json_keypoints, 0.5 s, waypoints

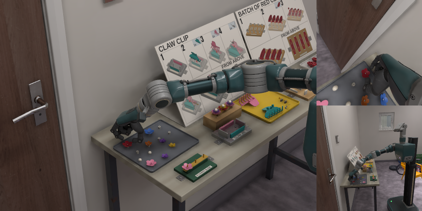R 704 77 20, 1 1 -100, 97 25 1, 17, tips 17 25 107, 17 69 108, 7 43 74, -10 40 66, -21 39 59. Camera -207 1178 1056, 49 -69 -53, -82 -57 -2
{"arm": {"points": [702.7, 75.7, 140.5, 686.3, 72.2, 20.3, 721.7, 81.5, 20.7], "thumb": [16.7, 24.5, 106.7], "index": [17.2, 69.0, 107.7], "middle": [6.6, 43.2, 74.4], "ring": [-9.9, 40.3, 65.9], "little": [-21.1, 39.0, 59.4]}}

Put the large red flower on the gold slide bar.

{"arm": {"points": [703.5, 76.0, 128.8, 686.8, 72.6, 8.6, 722.5, 81.7, 9.1], "index": [16.5, 69.5, 107.6], "middle": [6.6, 43.3, 74.1], "ring": [-9.9, 40.4, 65.4], "little": [-20.8, 38.9, 59.4]}}
